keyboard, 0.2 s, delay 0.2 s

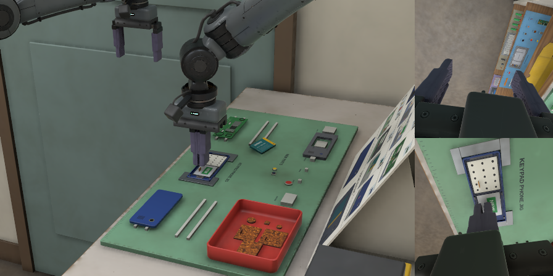R -24 621 1202, 0 100 0, 92 0 -38, 3. L -182 535 1612, 0 100 0, 93 0 -37, 94. Base. Camera 661, -1 43 90, 100 2 0

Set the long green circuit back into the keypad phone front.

R> d7 r5 w19 q10 z14
